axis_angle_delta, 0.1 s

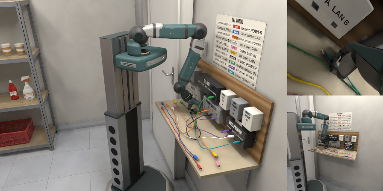R 335 226 877, 2 -2 -100, 77 63 0, 0, tips 17 36 107, 19 51 108, 7 43 73. Base. Camera 885 -1097 1664, -54 73 -41, 81 58 -3

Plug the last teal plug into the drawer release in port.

position: 0.0 0.1 -0.1; rotation: 0.45 0.33 -0.83 6.5; gripper: 0.0; thumb: 0.0 0.2 -0.1; index: 0.0 -0.3 -0.1; middle: 0.0 0.0 -0.3
base: 0.0 0.0 0.0
